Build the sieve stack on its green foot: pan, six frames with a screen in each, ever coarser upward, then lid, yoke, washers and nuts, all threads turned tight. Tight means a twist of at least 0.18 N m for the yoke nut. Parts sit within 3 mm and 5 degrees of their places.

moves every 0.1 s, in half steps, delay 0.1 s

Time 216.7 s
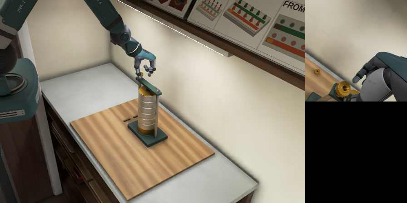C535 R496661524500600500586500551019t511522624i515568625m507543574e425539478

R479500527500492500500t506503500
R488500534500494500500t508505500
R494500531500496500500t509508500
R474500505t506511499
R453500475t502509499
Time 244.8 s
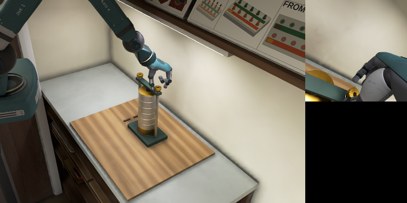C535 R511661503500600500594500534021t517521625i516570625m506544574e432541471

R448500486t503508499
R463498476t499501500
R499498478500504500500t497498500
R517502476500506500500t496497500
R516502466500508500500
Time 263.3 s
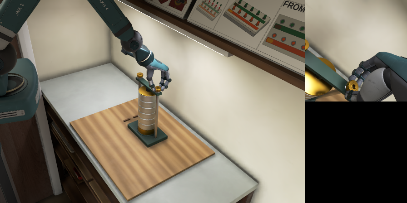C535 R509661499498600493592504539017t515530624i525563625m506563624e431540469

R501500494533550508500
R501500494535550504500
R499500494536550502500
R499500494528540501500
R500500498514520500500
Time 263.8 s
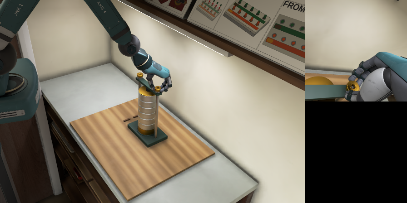C535 R509661498498597526600504495017t515530624i525563625m506563624e431539468

R500500500
Rt503529488m500488495
hold
R500500500498496500500t501515495i498493498m500494498
R502500502492488499500t499500500i500499500m500499500
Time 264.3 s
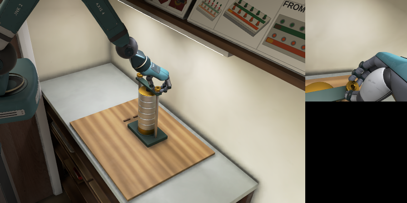C535 R509661498499596529599504490017t516530624i525563625m506563624e431539468

R502498504482474500500t500498500i500502500m500502500
R501498506470458500500t500497500i500504500m500505500
R499500508459442495500t500494500i500507500m500508501
R497500508454430489500t499494500i499507500m500507501
R495500511453424481500t499496500i499504500m500503501
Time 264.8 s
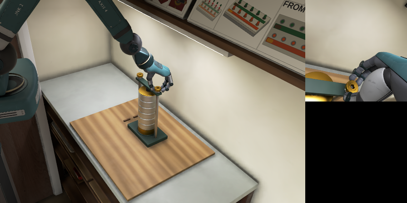C535 R509661498496600502596503526029t516524624i525569625m506569624e431540469

R493500509453422473500t500499500
R493500507463438476500
R497500504482470488500t500501500
hold
R500500500500500500500
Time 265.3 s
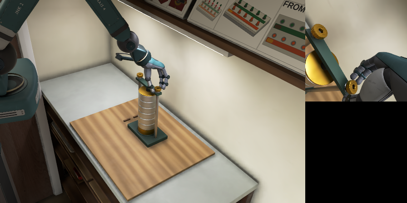C535 R509661499518595475573504568033t515522624i524571625m506570625e430539471

R500500500
hold
Rt500504500i500496500m500496500
hold
Rt500504500i500496500m501496500
Rt500504500i500496500m501496500
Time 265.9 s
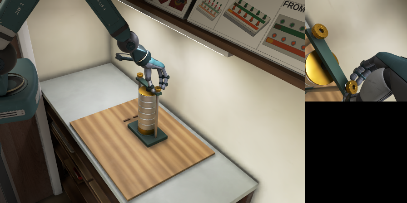C535 R509661499518595475573504568026t516526624i524568625m506567625e430539471

Ri500496500m500496500
Rt500501500i500496500m500495500
Rt500505499i500499500m500498499
Rt501517495i499494498m500493497
Rt502528490i498488496m499489495
Rt503529488i498486495m499487494
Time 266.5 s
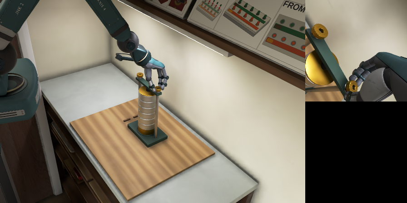C535 R509661499518595475573504568019t515530624i524565625m507564625e430539471

R502500500505510505500t503529488i498485495m499485493
R504498498516528514500t503529489m499485494
R506498497524540517500m499486494
R506498497526544517500
R503498496526546515500
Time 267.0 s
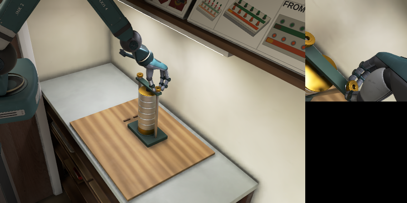C535 R509661499503599487588504548017t514530624i524563625m505563624e431540470

R503498496527546511500
R503500494527544509500
R501500494527544507500
R501500494529544505500
R499500494531544502500
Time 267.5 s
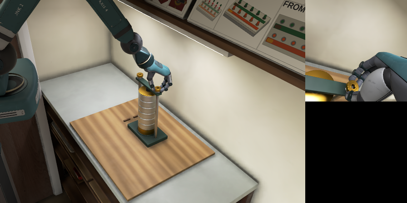C535 R509661498495599514599504509017t514530624i524563625m505562624e431539468

R500500496526536501500
R500500498
Rt506529488m500488495
R500500500500500500500
hold
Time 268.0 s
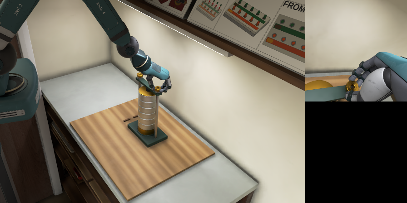C535 R509661498498596526600504494017t515530624i524563625m505562624e431539468

R500500502498496500500t502515495i498493498m500494498
R500500504492488499500t499500500i500499500m500500501
R502500504484476498500t499498500i500502500m500502500
R501500506472460499500t499497500i500504500m500505500
R499500508463446496500t499494500i500507500m500508500
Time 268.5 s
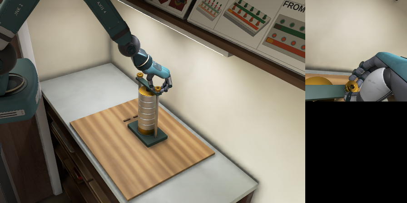C535 R509661498495599513599503511023t515527624i524566625m505564624e431539468

R499500508459436491500t500494500i500506500m501508501
R497498508456428483500t500496500i500503500m501504501
R493500509457426475500t501499500
R493500507467442478500
R496500502484472488500
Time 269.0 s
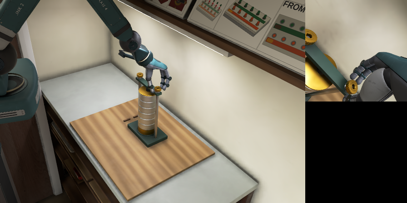C535 R509661499515596477576504565034t515522624i524571625m506571625e430539470

Rt500501500
hold
hold
Rt500505500i500496500m500496500
hold
Ri500495500m500496500
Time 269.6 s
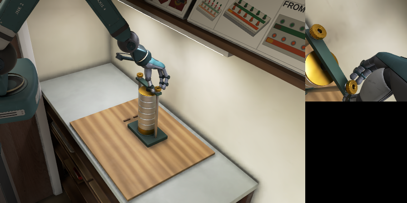C535 R509661499517596476574504567029t515525624i524569625m506569625e430539471

Rt500504500i500495500m500496500
Rt500504500i500495500m500496500
Rt500499500i499500500m500496500
Rt500501500i499499500m501500500
Rt501512497i499493498m500496498
Rt502524492i498488496m500491496
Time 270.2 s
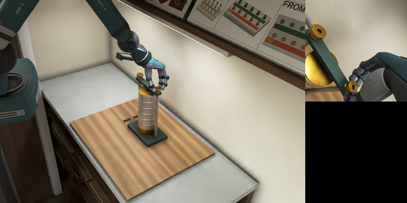C535 R509661499517596476574503567020t515529624i524565626m506564625e430539471

Rt502522493
R502500500507512505500i498488496m499490496
R504498498518532516500
R505498495526546519500
R505498495530552519500t504524491i498487496m500490496
R503498494532554514500t505527490i498486496m500490496
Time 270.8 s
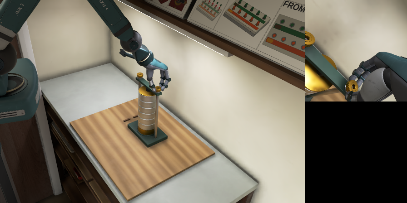C535 R509661499502599488588504547018t513530624i524564625m505562624e431540470

R501500494531552510500t506530488i498484495m500488495
R501500494533552506500t506529488
R499500494535552504500
R500500496529540503500t507529488
R500500500514520500500
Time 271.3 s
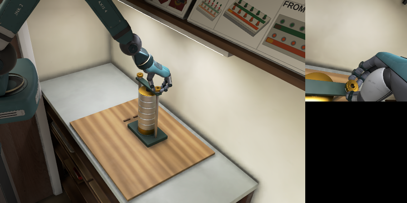C535 R509661498496598520600504502016t513531623i525564626m505562624e431539468

hold
hold
R502500504494492499500t506522492i497487496m500492497
R502498504488482499500t502508498i499496499m500497499
R503498508478468499500t500499500i500501500m500501500
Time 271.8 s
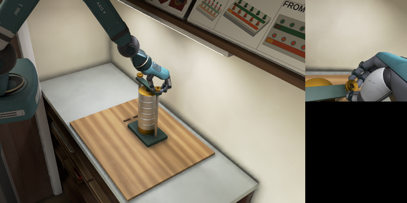C535 R509661498496598521600504501017t513531624i525564626m505561624e431539468

R501498510469454496500t499497500i500503500m500503500
R499498510463442490500t499496499i500505499m500506500
R497500508460434485500t501493500i499507500m500509501
R495500507457430479500t502494500i499504500m501508501
R495500507461434476500t502497501m501503501
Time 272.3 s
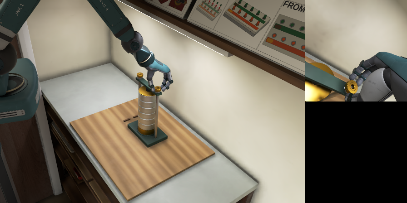C535 R509661498503599488588503547031t513524624i525571625m505569624e430539470

R497500504476460485500
R498502502491486495500
hold
R500500500500500500500
Rt501506500i500494500m500495500
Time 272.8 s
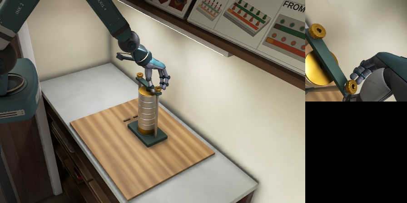C535 R509661498516596476574504567033t515522624i524571626m506571625e430539470

hold
R498500500t500506500i500494500m500495500
Rt500505500i500494500m500495500
Rt500499500i500499500m500495500
R500500500t500499500m500498500
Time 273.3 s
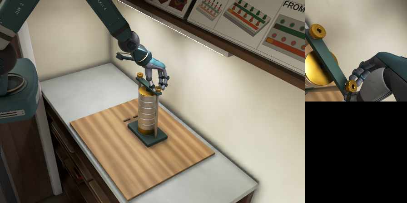C535 R509661499517596476574504567022t515527625i524566626m506564626e430539470

Rt501512497i499492498m500496498
Rt502523493i498487496m499491496
R500500500502504502500t502523492i498487496m499490495
R502500498513522509500i498487496
R504498498524540517500t503523492i497486495m500490496
R503498496528550519500t505526491i497484495m500490496
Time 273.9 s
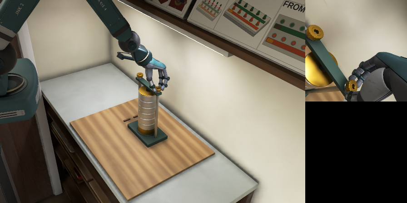C535 R509661498510598481581503558017t513530624i525564626m505562624e430540470

R503498496530552517500t506529489i497483494m500488495
R501498494532552512500t507530488
R501500494533554510500i497483494
R499500494535554506500
R500500496532548502500
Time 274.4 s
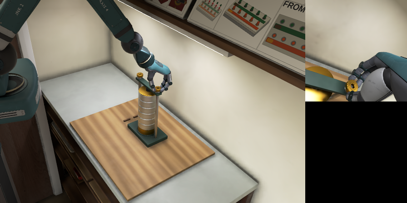C535 R509661498494599510599504515016t512531624i525563626m506561624e431539468

R500500498520530502500
hold
R500500502502502500500t509529488i496482493
hold
hold
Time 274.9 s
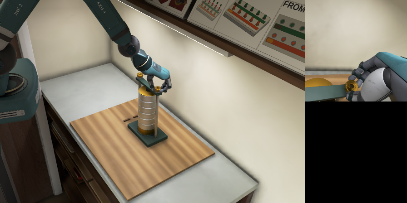C535 R509661498496597523600504497016t512531624i524564626m506561624e431539468

R500500504496492498500t506523492i498486495m500492497
R501498506488482497500t502508498i499495499m500498499
R501498508478468499500t499499500i500501500m500501500
R501498510469454496500t499497500i500503500m500504500
R499500510463442490500t499496499i500505499m500505500
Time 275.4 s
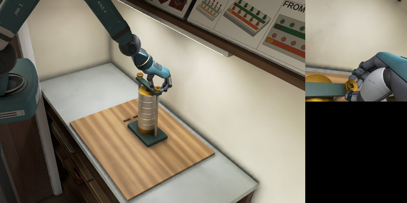C535 R509661498495599511599504514020t514529624i524566626m506562624e431539468

R497500510460434487500t500493500i500506500m500509501
R495500509459430481500t501494500i499504500m501509501
R495500507461434476500t502497500m501504501
R496500502476458483500
hold
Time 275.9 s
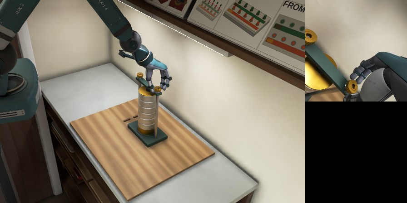C535 R509661498515596477576504565034t514522624i524571626m506572625e430539470

hold
hold
Rt500504501i500494500m500496501
hold
Rt500504500i500494499m500495500
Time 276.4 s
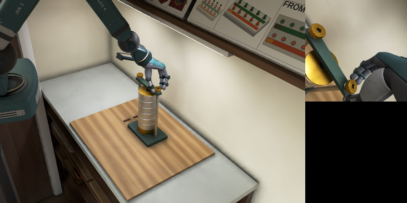C535 R509661498516596476574504567027t515525625i524567626m507568626e430539470

R500500502t500505500i500496500m500494500
Rt500505500i500499500m500494500
Rt500499500m500494500
Rt501505499i500495499m500497499
Rt502517495i499489497m499492496
Rt502524492i498487496m499490494
